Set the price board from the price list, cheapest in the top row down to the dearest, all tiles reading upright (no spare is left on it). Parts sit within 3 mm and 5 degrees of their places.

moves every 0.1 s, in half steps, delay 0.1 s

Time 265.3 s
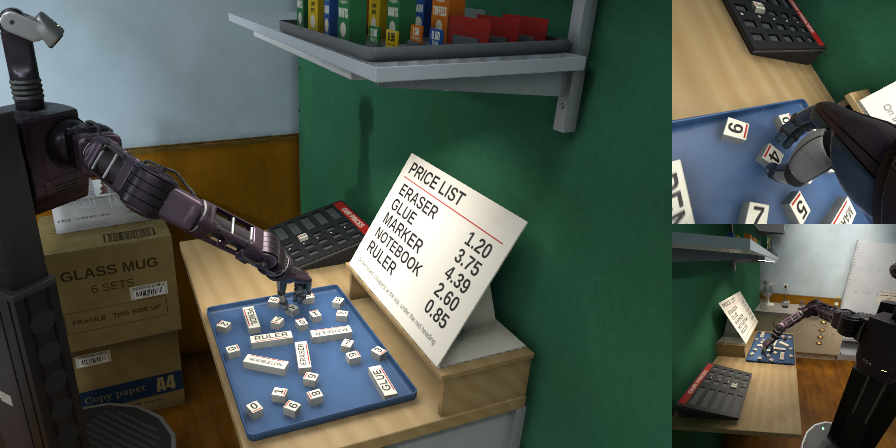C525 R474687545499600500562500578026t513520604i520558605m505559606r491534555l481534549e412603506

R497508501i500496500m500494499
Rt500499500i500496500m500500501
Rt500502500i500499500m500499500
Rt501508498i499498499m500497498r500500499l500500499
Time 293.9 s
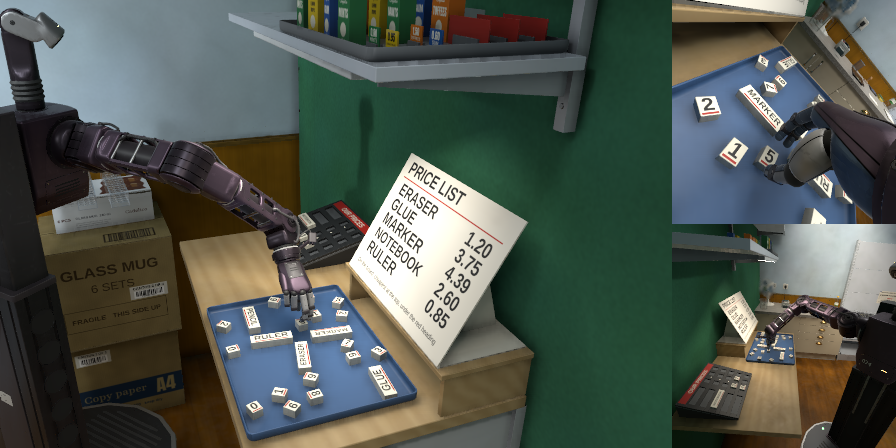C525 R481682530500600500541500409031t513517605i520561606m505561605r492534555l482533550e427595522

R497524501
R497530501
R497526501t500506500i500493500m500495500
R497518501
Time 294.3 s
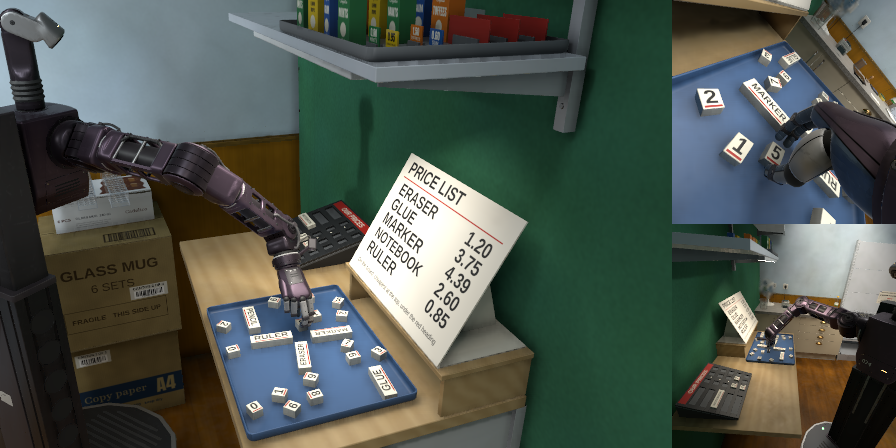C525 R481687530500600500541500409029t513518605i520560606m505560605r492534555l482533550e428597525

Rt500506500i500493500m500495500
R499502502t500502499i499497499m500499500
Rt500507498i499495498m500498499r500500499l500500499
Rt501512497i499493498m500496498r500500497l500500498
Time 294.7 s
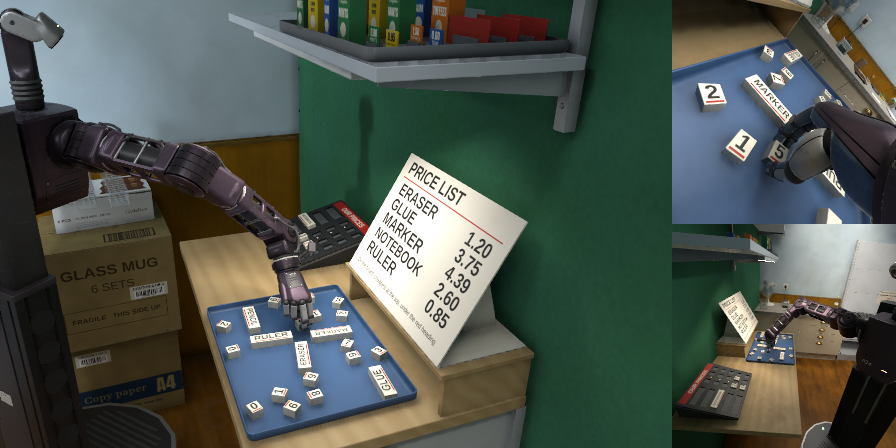C525 R481688530500600500541500409023t513521605i520556606m506557605r492534555l482533550e429598525

Rt501515496i499492498m499494498
R497500501l501500498
R497488501r500500498l501501498
R497470501r500500498
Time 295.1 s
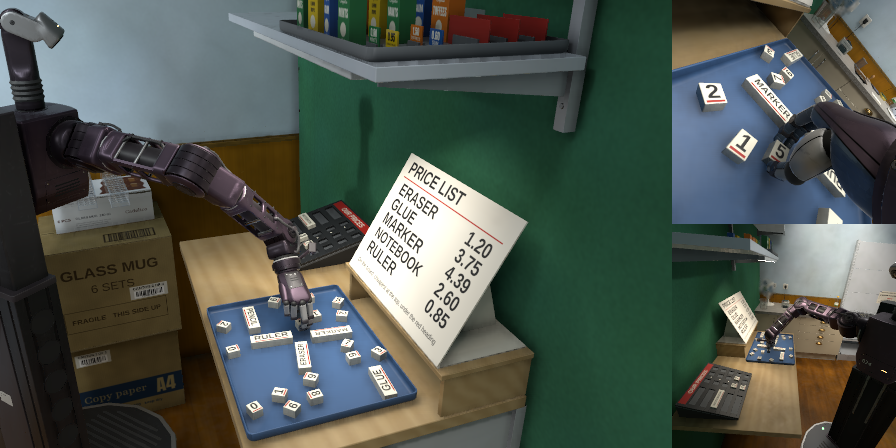C525 R480688530500600500541500409021t512522604i520556606m505556605r492534552l483533547e428597525

R499450519498492499500m500494498r499500498l500500498
R501442549496476500500
R501446588493456502500r500500498l500500498
R503462623490438503500
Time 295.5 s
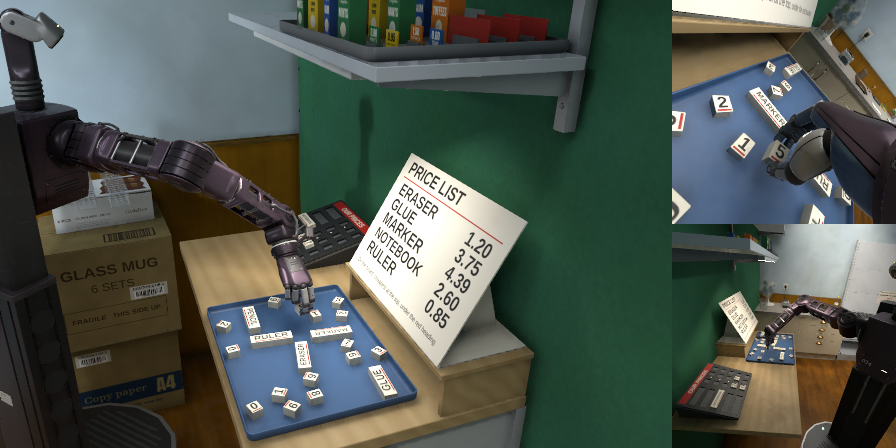C525 R481678538500600497554498416021t512522604i520556606m505556605r492534550l482533545e427594522

R504474647489424502500
R505482656487416501500t502514497i499492498r500501498l500501498
R503482655487412499500
R499482654490412498500
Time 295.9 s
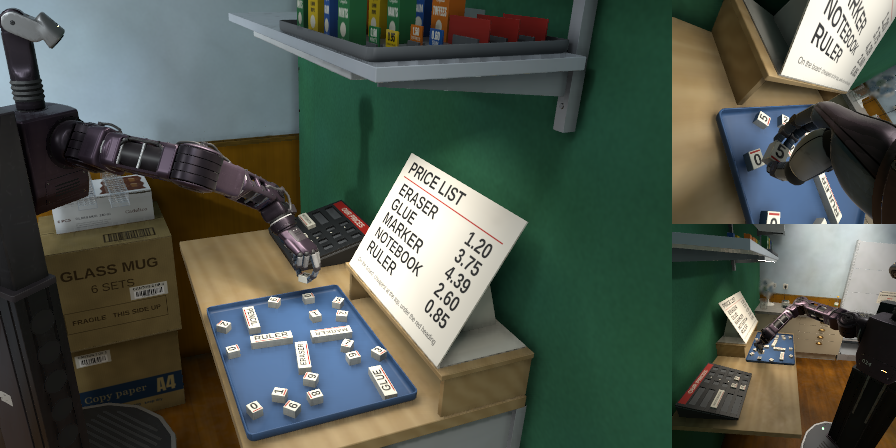C525 R482674567502599489590493457021t512522605i520556606m505556605r492535548l482535543e431599529

R498482653493414497500
R496480652493416495500t502514496r499501499
R496486642496424494500
R495496626498436495500e518522548
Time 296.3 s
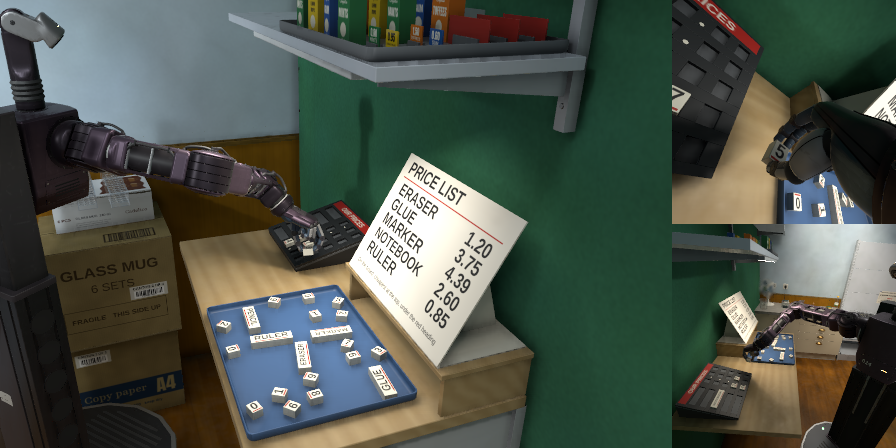C525 R482670592510599487599490506021t512522605i520556606m505556605r492535547l482535543e434603535

R499510594499456497500e515514544
R502522556501474498500e509516533
R503526527501486498500e504510517
Re502506507
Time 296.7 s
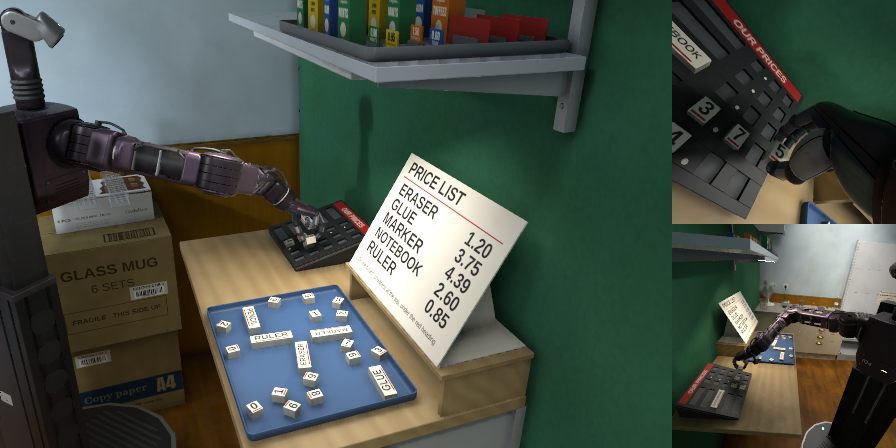C525 R483674609516598489594489534021t512522605i520556606m505556605r491536547l482535543e437607545

hold
R498500499
hold
R500502500
R501510503
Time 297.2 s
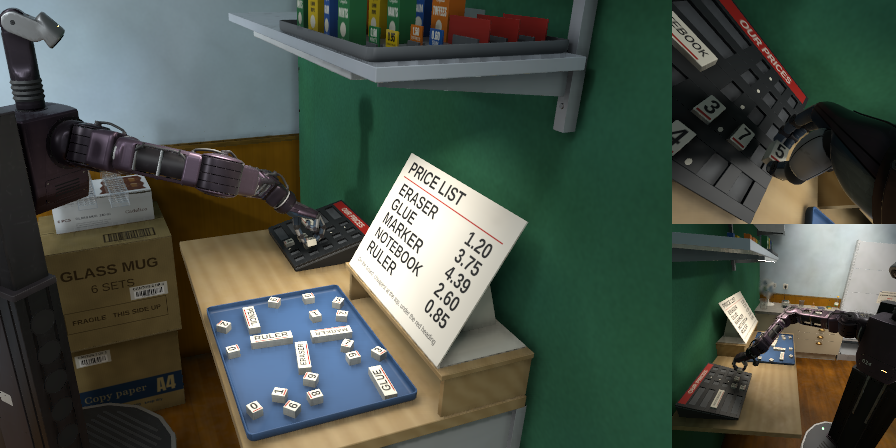C525 R483674609516598490593488534021t512522605i520556606m505556605r491536547l482535543e437607545

R501522503
R503524503
R504520501
R501514503
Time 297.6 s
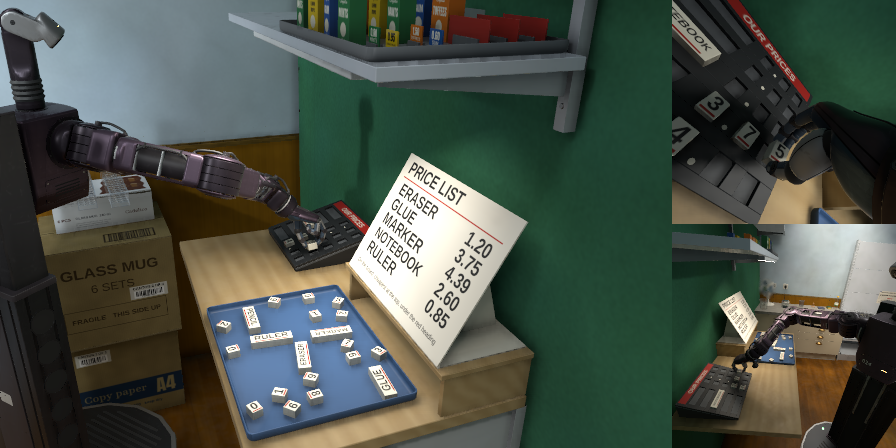C525 R484678610516598490593488534021t512522605i520556606m505556605r491536547l482535543e437609546

R499512502
R500508504504498500500
R502504505510498495500
R502502501523496490500
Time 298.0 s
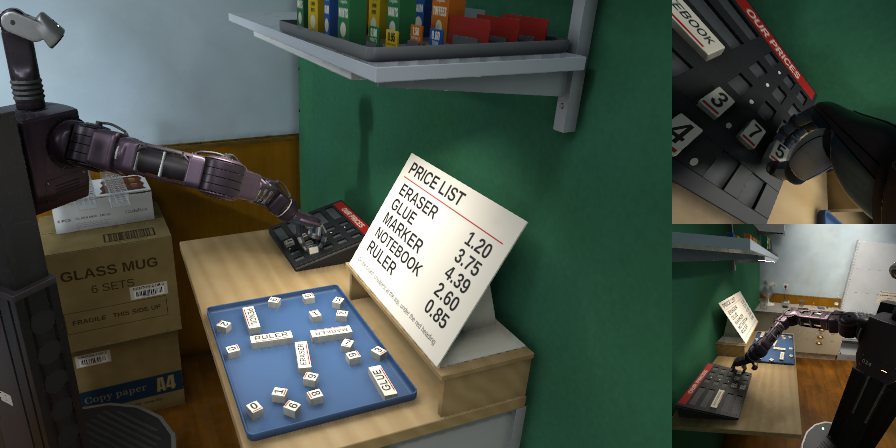C525 R484680610516598491593488534021t512522605i520556606m505556605r491536547l482535543e437610548

R498504495532494489500
R496506494526494493500
R497506497512498496500
hold
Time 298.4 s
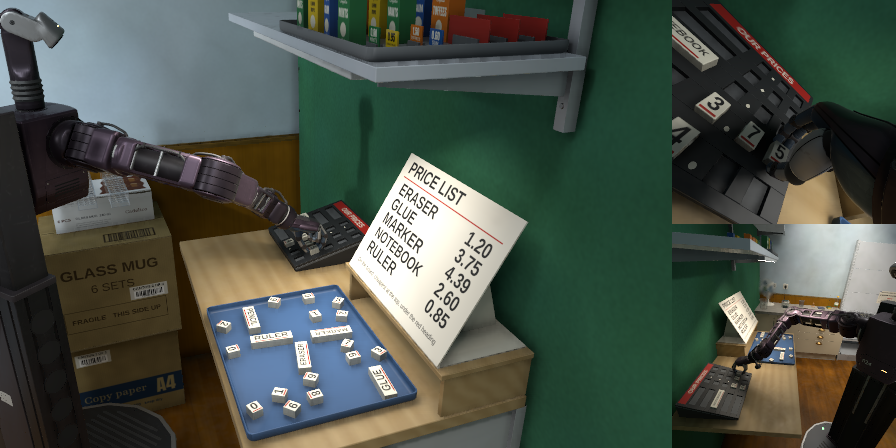C525 R485681610522597509591476534021t512521605i520555606m505555605r491536547l482535543e436609543

R497500501
hold
hold
hold
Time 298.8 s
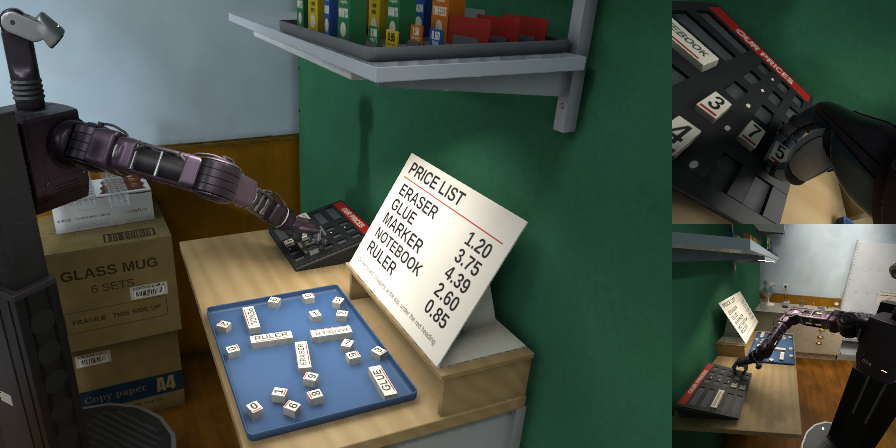C525 R485682610523597509591476534021t512521605i520555606m505556605r491536547l482535543e436609543

Rt502511498i499495499m500496499
Rt501504500i500498500m500499500
Rt500499500i500501500m500501500
Rt500497500i500503500m500503500
Rt500496500i500504500m500504500
